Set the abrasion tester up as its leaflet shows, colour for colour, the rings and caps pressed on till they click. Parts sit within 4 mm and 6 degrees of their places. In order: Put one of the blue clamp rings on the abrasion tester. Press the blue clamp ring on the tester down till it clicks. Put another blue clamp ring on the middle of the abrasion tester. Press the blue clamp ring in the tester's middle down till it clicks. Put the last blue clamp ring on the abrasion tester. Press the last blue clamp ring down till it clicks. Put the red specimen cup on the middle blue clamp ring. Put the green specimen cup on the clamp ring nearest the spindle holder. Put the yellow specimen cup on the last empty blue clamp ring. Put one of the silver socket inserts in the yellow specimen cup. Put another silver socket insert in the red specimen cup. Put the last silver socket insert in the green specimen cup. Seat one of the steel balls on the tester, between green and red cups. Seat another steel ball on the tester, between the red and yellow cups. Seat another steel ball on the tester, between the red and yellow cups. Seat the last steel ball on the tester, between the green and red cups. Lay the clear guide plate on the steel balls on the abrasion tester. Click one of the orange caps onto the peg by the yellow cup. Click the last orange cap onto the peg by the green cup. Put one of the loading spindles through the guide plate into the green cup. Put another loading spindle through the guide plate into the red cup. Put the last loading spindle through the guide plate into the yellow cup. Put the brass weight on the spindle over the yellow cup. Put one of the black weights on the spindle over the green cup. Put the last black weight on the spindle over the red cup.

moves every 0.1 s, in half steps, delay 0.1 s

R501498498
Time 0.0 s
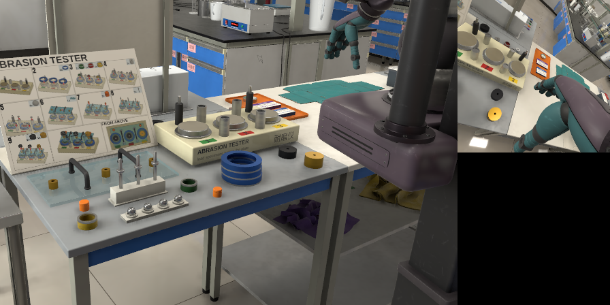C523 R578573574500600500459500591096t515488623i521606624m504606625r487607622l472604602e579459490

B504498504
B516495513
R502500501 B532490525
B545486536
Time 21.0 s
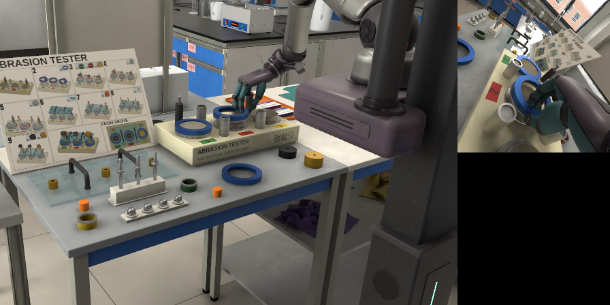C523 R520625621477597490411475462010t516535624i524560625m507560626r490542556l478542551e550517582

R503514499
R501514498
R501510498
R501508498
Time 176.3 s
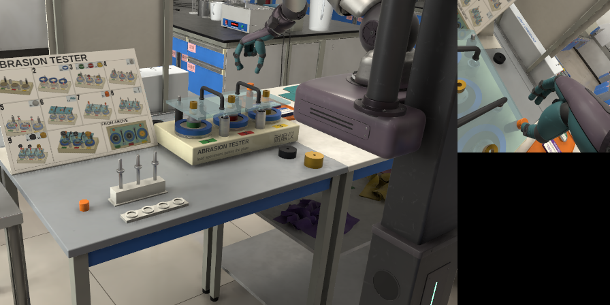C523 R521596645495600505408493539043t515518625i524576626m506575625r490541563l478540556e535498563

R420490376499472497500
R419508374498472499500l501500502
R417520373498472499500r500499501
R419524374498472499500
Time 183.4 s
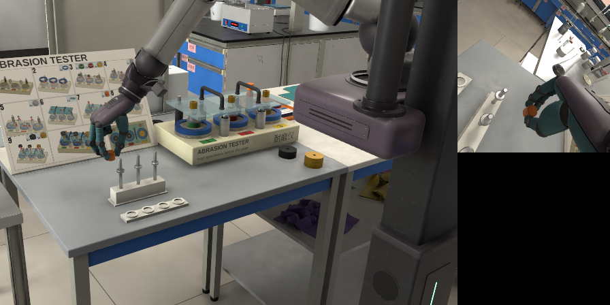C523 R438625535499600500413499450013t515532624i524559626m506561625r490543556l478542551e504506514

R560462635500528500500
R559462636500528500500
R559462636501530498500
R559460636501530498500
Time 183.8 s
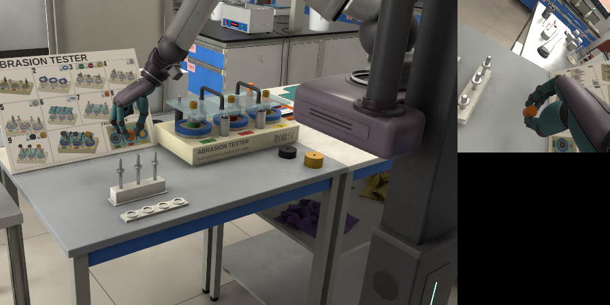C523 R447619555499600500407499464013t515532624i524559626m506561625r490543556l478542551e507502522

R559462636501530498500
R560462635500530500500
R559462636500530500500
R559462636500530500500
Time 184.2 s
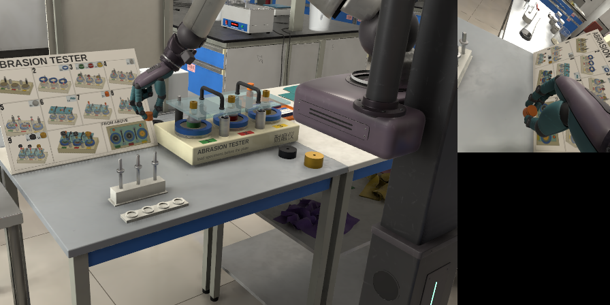C523 R455613577500600500402500479013t515532624i524559626m506561625r490543556l478542551e511500530

R560462635500528500500t504516495
R558462634500528500500
R556464629500528500500
R552466618500526500500
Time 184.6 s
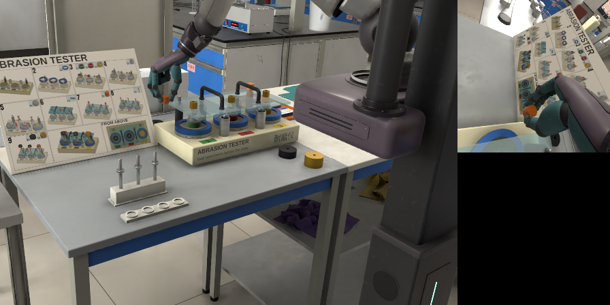C523 R463608595500600500400500493013t515532624i524559626m506560625r490543556l478542551e514500537

R544478600500522500500
R536494579500518500500
R525504552502512501500
R515506530502508501500
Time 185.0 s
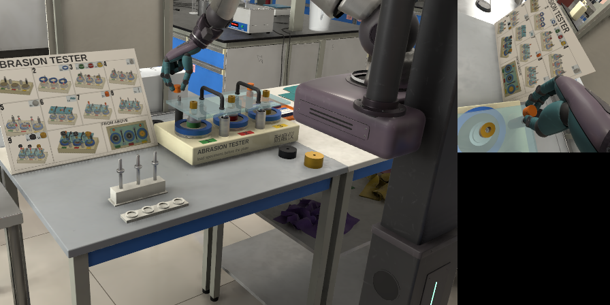C523 R470606611500600500400500505013t515532624i524559626m506560625r490543556l478542551e516502545

hold
R505500504
hold
hold
R505506498495500507500
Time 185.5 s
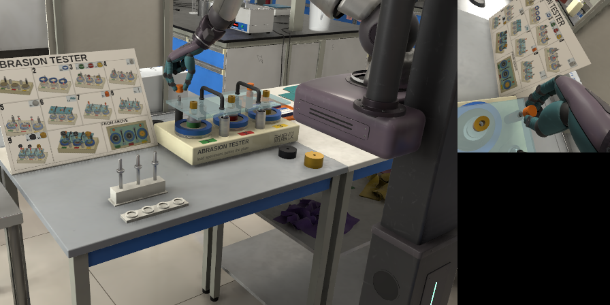C523 R471606613500600500400500507013t515532624i524559626m506560625r490543556l478542551e517503546

R505510498493500510500
R505516498493500510500
R504516500
R503514499
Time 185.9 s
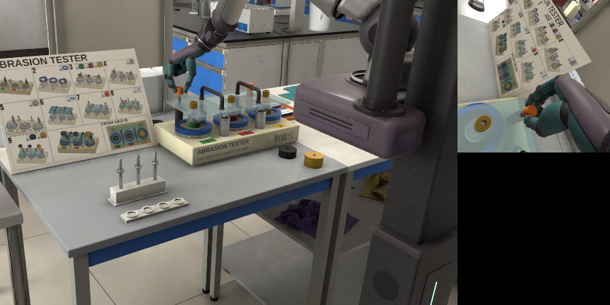C523 R471609613495600497400496507013t515532624i524559626m506560625r490543556l478542551e518504549

R503512499
hold
hold
hold
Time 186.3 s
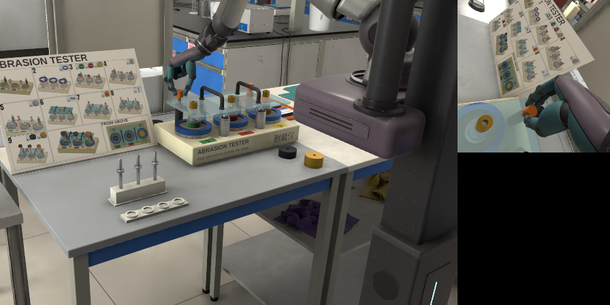C523 R471610613495600497400495507013t515532624i524559626m506560625r490543556l478542551e518505549

hold
R503506499
R503514499
R503520499
R504520500
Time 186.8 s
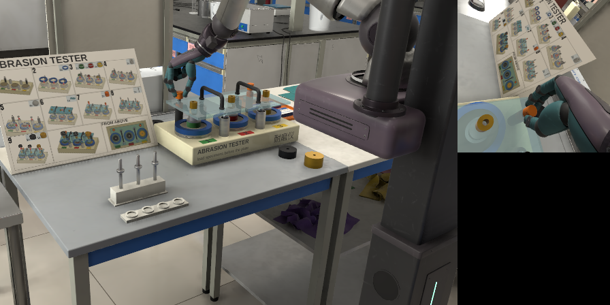C523 R471612613495600497400495507013t515532624i524559626m506560625r490543556l478542551e517506550

R504518500
R504516500t504517495i497488496
R503516499t504519493i497487495m499492496
Rt504521492m499491496
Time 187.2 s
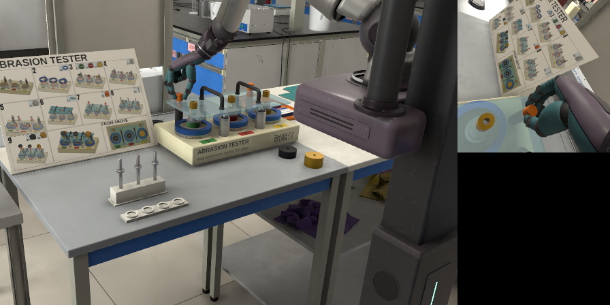C523 R471613613495600497400495507012t516532624i524559626m506560624r490543556l478542551e517507550

Rt504522492i497486494
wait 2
R504508500t502512497i498493498m500496499
R504502500t500501500i500500501m500500501
R504500500t500498500i500502500m500502500
R503498497t500496500i500504500m500504500
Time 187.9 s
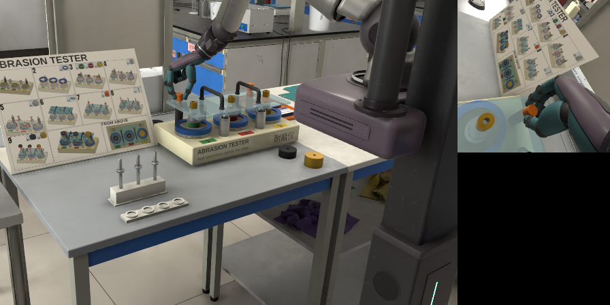C523 R471613613495600497400495507014t516531624i525560626m505560625r490543556l478542551e517507550

R503478497500498500500t500490500i501513499m500511500r500499502l500499501
R502458490500492500500t500487500i501517499m500515501r500497503l501498505
R493450465500480500500t500492500i499511500m501510501r500498506l500499503
R485456433502466501500i498503500r500499504l501498506
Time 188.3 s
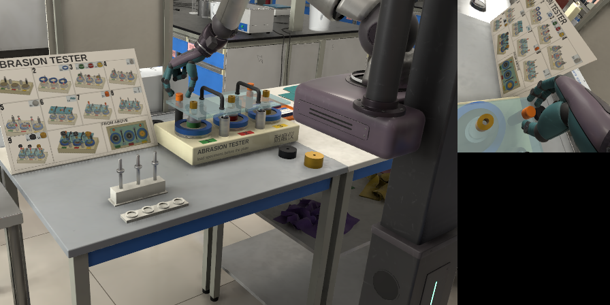C523 R470609611495600497400495503041t516519624i525576625m506574625r490540559l478540554e518504549

R477474403502456501500
R471490385502450501500r500500502
R471504376501448498500r500500502l500500502
R469508374501448498500r500500502
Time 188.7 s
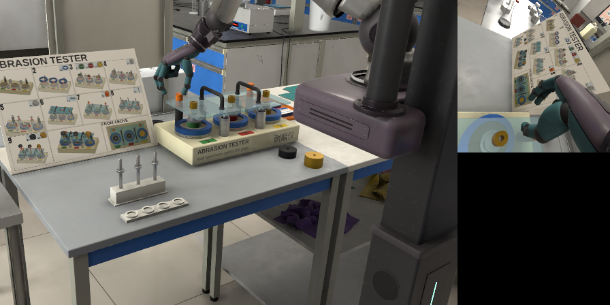C523 R466607596496600497402495479041t516519624i524575625m506575625r490540563l479539558e516500543

R470510372501448498500r500500502
R470510372502448501500r500500502
R470510372502446501500r500500502
R468510371502446501500
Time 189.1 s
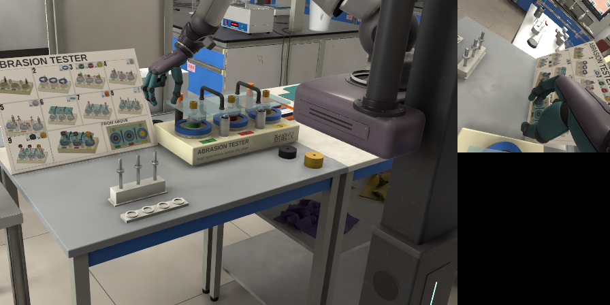C523 R461608576497600497412496453041t516519624i524575625m506575625r490540565l478539559e514499535

R468508371502446501500
R468508371501448498500
R468510371501448498500
R470510372503448499500
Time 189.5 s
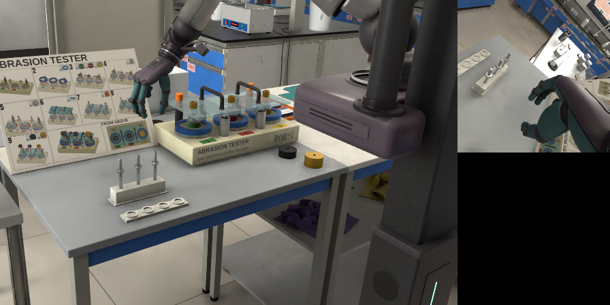C523 R456610559498600498426497432041t516519624i524575625m506575625r490540566l478539559e511499530

R470510372502448501500
R470510372502448501500
R470510372500448500500
R469512374503446499500
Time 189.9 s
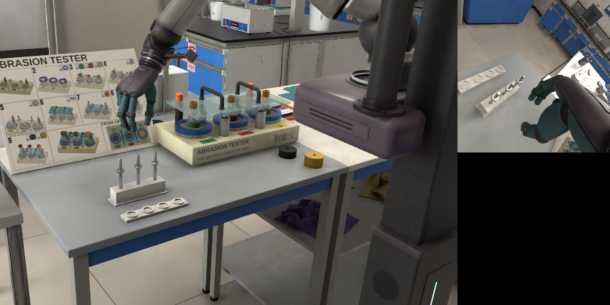C523 R450612537499600499451498413041t516519624i524575625m506575625r490540566l478539559e507501519

R472516379503448499500
R474522389503452499500
R481534413500460500500
R488542442500466500500
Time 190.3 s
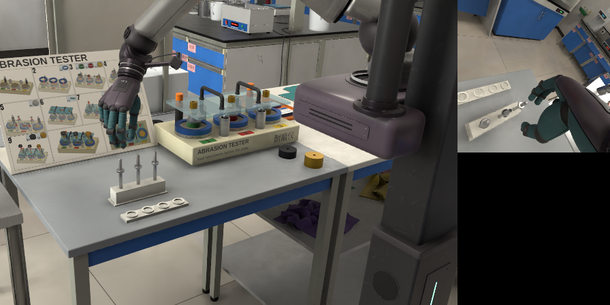C523 R445615519500600500475500403041t516519624i524575625m506575625r490540566l478539559e504505511

R496536468
R500522485500488500500
hold
hold
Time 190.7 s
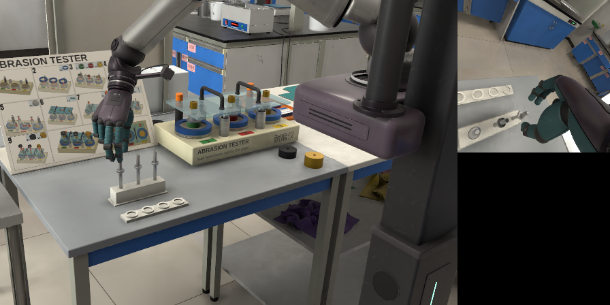C523 R444620515500600500485500401041t516519624i524575625m506575625r490540566l478539559e502510510

hold
hold
R502516501t499505500i500495500m500495500
R501534503
R501546503i500495500m500495500
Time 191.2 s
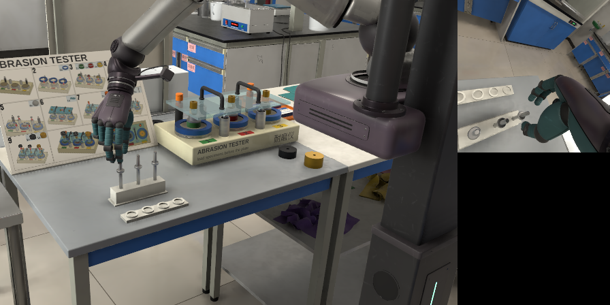C523 R444622515500600500485500401034t515522624i524571625m506571625r490540566l478539559e501512510

R500548500t500504500i500495500m500495500
R501540498t500504500i500495500m500495500
R503528499t500504500i500495500m500495500
R503516499t500504500i500495500m500495500
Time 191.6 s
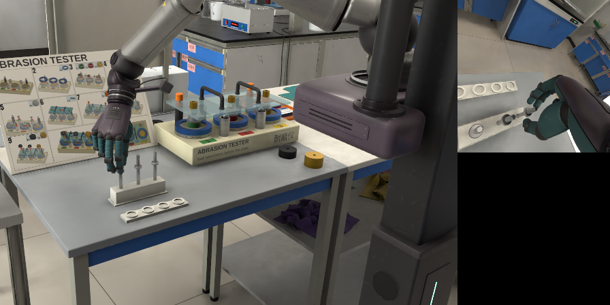C523 R444629515500600500485500401023t515527624i524565625m506565625r490540566l478539559e499517511

Rt500504500i500495500m500495500
R503502499t500504500i500495500m500495500
Rt500504500i500495500m500495500
Rt500504500i500494500m500495500
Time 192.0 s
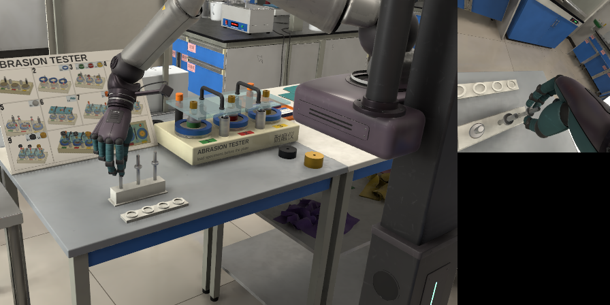C523 R444630516500600500485500401014t515530624i524560626m506560626r490540566l478539559e499517511

Rt500499500i500499500m500494500
Rt500504499i499498499m500498499
Rt501511497i499496498m500497498r500500498l501500499
Rt501516496i499494498m499497497r500500497l501500497
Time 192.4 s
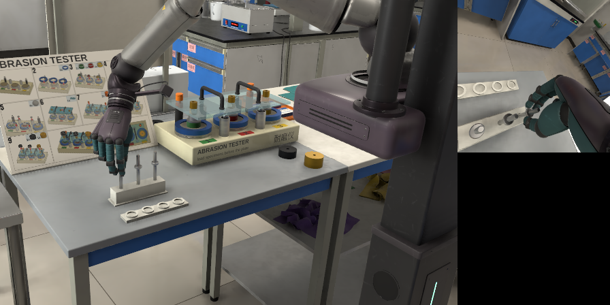C523 R444630515500600500485500401012t515530625i524558626m507556626r490540566l478539559e499517511

Rt501512497i499495498
R503496499t501510497r500500497l501500497
R503482499i499494498m500495498r500500497
R504462500l500500498
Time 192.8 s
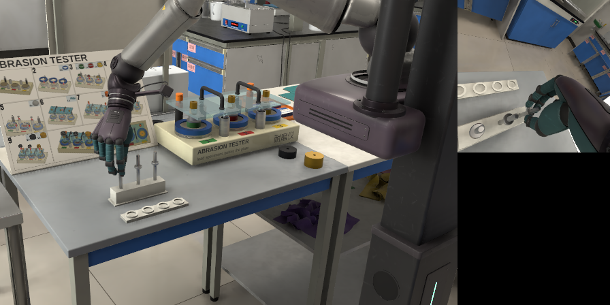C523 R444630515500600500485500401010t515532624i524558625m506557625r490540561l479539556e499517511

R504434502501504503500t502510497r500500497l500500498
R505410504502510501500t502511497l500500498
R511390516500520500500i498493498r500501497l500501498
R517378531500530500500l500501498
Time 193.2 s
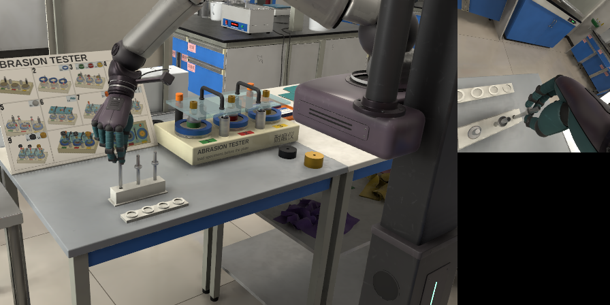C523 R444620516499600500482500402010t515532624i524558626m506557625r491540559l479539553e501511510

R529380554500538500500
R537390575500540500500t501512496r499501499l500501499
R548408595500542500500
R554426608498542499500t501514496i498492497m500494497r499501499l500501499
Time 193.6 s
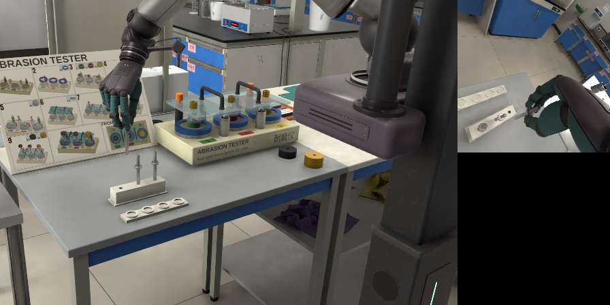C523 R448603524499600500464500407010t515533624i524558626m506557625r490541557l479541552e508497510

R559444617498542499500t501513496r500501499
R560456624500542500500r500502499
R561464626500542500500
R563468627500542500500
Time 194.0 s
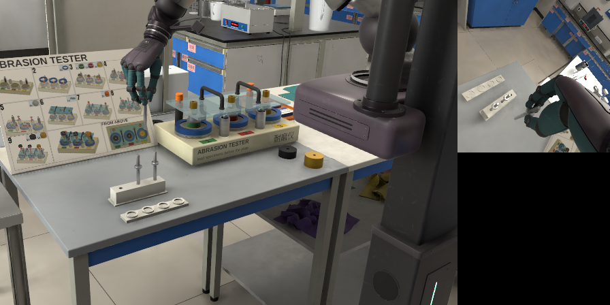C523 R456594542499600500444499417010t515533624i524558626m506557625r490543556l478541551e515488515

R563470627500542500500
R565472628500542500500
R563472627500540500500
R562472629500540500500
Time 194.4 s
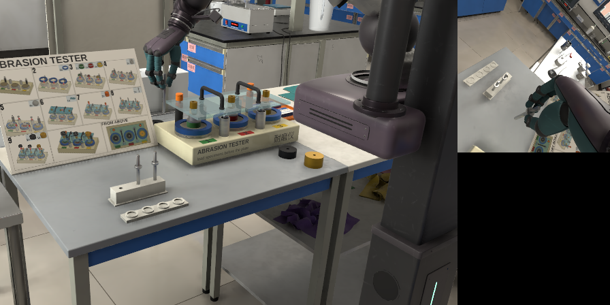C523 R467589564499600500425499434010t515533624i524558626m506557625r490543556l478541551e520485524

R563474627501540498500
R562474625501540498500
R556476613500538500500
R550478602502534501500
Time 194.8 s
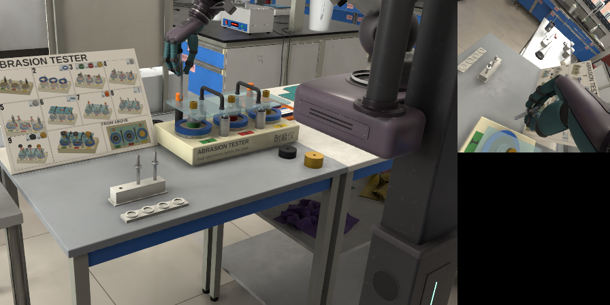C523 R475586581500600500414500449010t515533624i524558626m506557625r490543556l478541551e522485530

R542482584502528501500
R536484568502522501500
R524488545500514500500
hold
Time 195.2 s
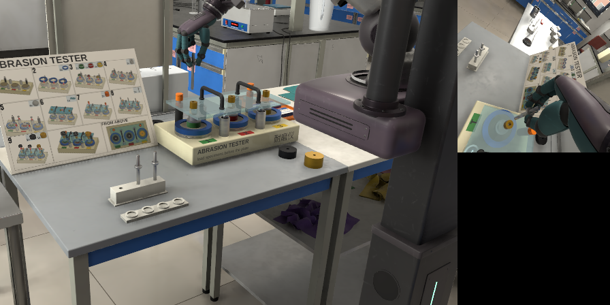C523 R481583595500600500407500463010t515533624i524558626m506557625r490543556l478541551e524485536

hold
hold
hold
R503518499497500501500
R503536499493500501500
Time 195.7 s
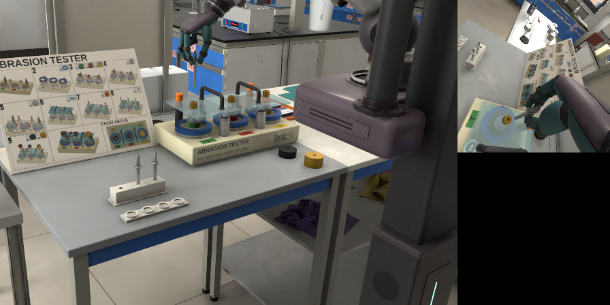C523 R482583597500600500407500464010t515533624i524558626m506557625r490543556l478541551e525486537

R503552499
R503552499
R503544499
R503534499
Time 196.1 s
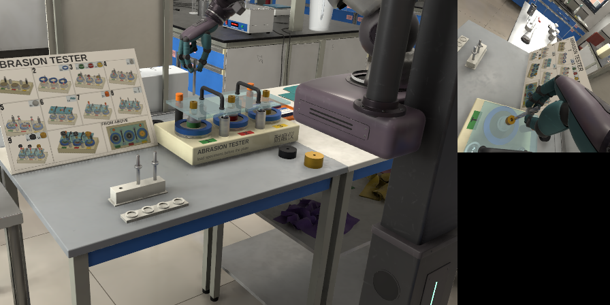C523 R482590596500600497407498464010t515533624i524558626m506557625r490543556l478541551e523490541

hold
R503510499
hold
hold
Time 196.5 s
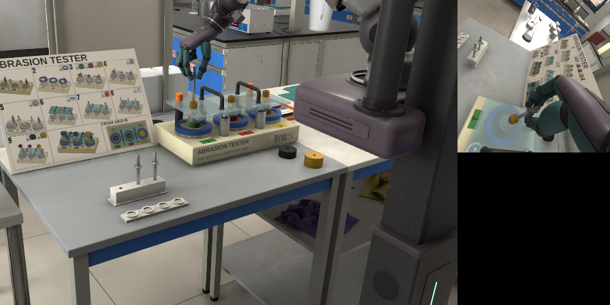C523 R482594596499600497407498464010t515533624i524558626m506557625r490543556l478541551e522492542

hold
R504514500
R506528501
R506544501
R506550501
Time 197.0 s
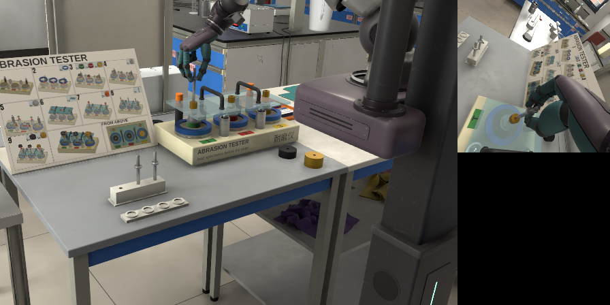C523 R482596596499600497407498464010t515533624i524558626m506557625r490543556l478541551e521493543

R504550500
R504544500
R504536500
R504526500
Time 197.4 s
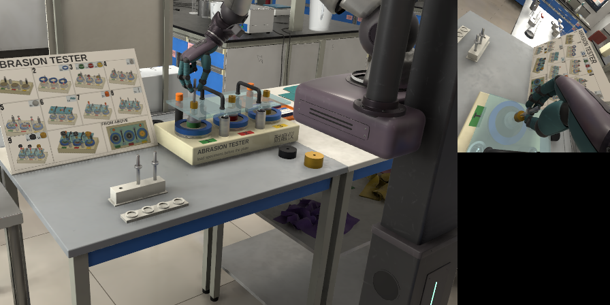C523 R482604596499600497407498464010t515533624i524558626m506557625r490543556l478541551e520497545

R504516500
hold
R503502499
hold
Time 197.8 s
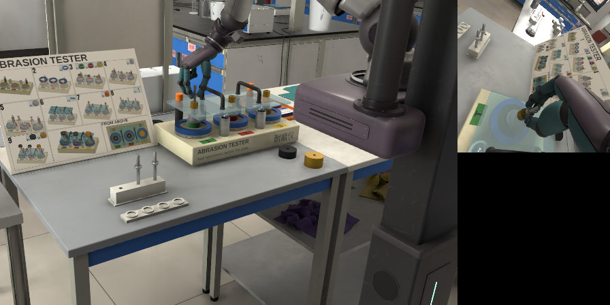C523 R482607597499600497407498465010t515533624i524558626m506557625r490543556l478541551e519498546

hold
R503498499498500499500t501507498i499496498m500498499
Rt501500500i500500501m500500501
R503496499t500498500i500502500m500502500
R503494499t500496500i500504500m500504500
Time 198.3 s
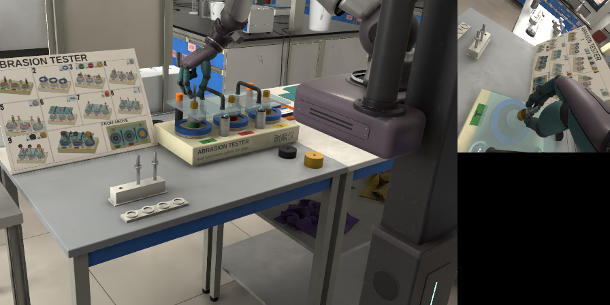C523 R482607596500600496407498464011t515532624i524559626m506557625r490543556l478541551e519499546

R503478499t500490500i500512499m500513499r500499502l500499501
R503458499t500486500i500516499m500516500r500496504l501498505
R502430496502494501500t500492500i500511500m500512500r500499505l500499504
R499410487502484501500r500499503l500499503
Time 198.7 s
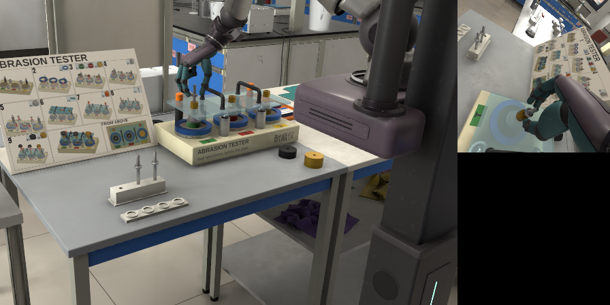C523 R482603596500600496407498464037t515520624i524572625m506572625r490541559l479540554e520496545

R488412458502474501500r500501504l500500503
R473428425500466500500
R464466397500460500500r500501503l500501503
R457500381500458500500r500500502l501500502
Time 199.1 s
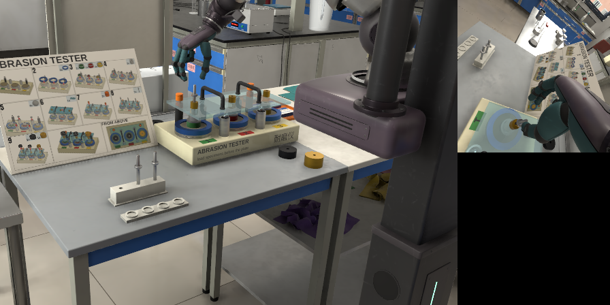C523 R480591590500600497412498452040t515519624i524575626m507575625r490541563l478540557e522489537

R455526376502456501500
R456540374502456501500r500499501
R456546374502456501500r500499501l500499501
R456548374500458500500
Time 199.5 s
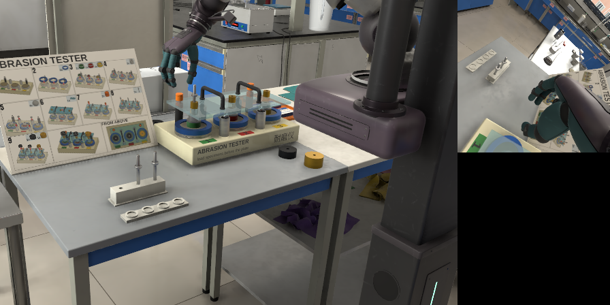C523 R473593573500600498423499436040t515519624i524575626m507575625r490541565l479540559e519489532

R456548374499458502500
R456548374501458503500
R456548374501458503500
R456548374502456501500
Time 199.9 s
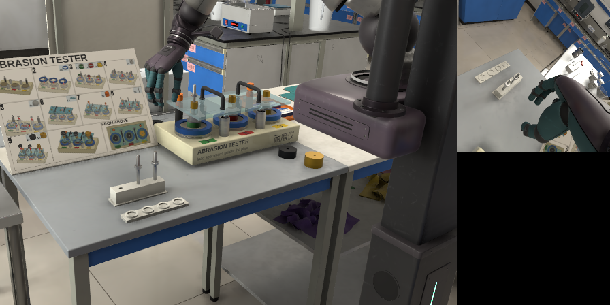C523 R466601554500600498440499420040t515519624i524575626m507575625r490540566l478539560e515491525

R456548374502458501500
R458548380502458501500
R462550390502462501500
R470554409499466502500
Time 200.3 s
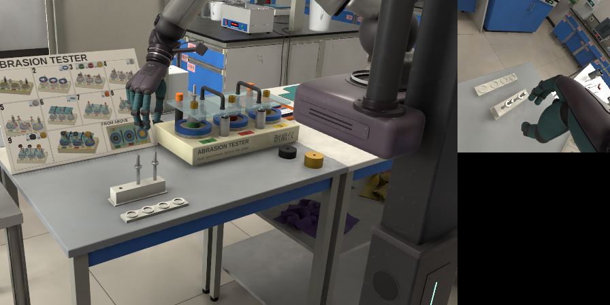C523 R457610533501600500462500407040t515519624i524575626m507575625r490540566l478539560e508498515

R478556434499470502500
R488554458499476502500
R494538478
R500522489
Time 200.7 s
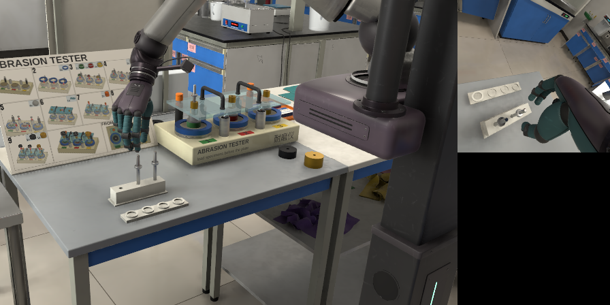C523 R453618523500600500477500403040t515519624i524575626m507575625r490540566l478539560e504505513

hold
hold
hold
R503516499t500505500i500494500m500495500
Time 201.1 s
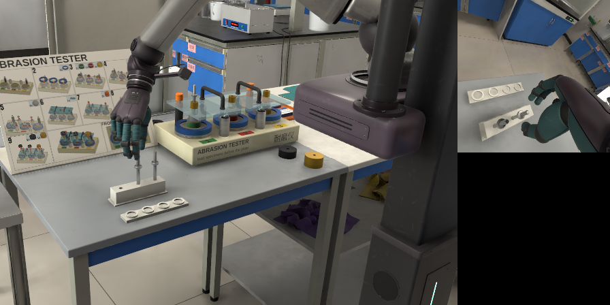C523 R453620522500600500479500402040t515519624i524575626m507575625r490540566l478539560e504506513

R503532499502498501500
R503544499i500494500m500495500
R503546499t500504500i500494500m500495500
R503538499500500500500i500494500m500495500
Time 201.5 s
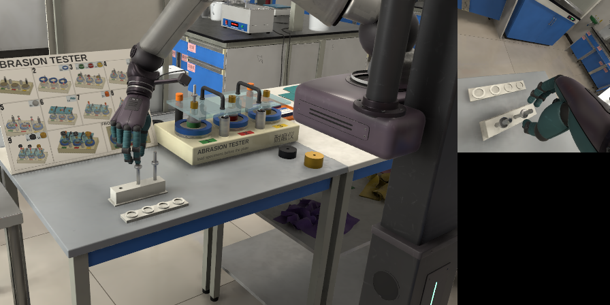C523 R453626522500600500480500402028t515524624i524567626m506568625r490540566l478539560e502509513

R504528500t500504500i500493499m500495500
Rt500504500i500493499m500495500
R503506499t500504500i500494500m500495500
R503502499t500504500m500495500
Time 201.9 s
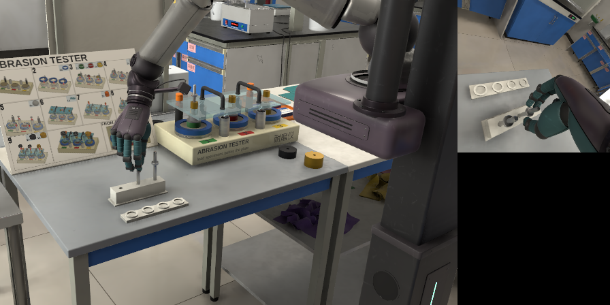C523 R453630522500600500480500402016t515529624i524559625m506562625r490540566l478539560e501512514

Rt500504500i500496500m500495500
Rt500499500i500499500m500495500
Rt500499500m500497500
Rt501507498i499497499m500499499l500501499
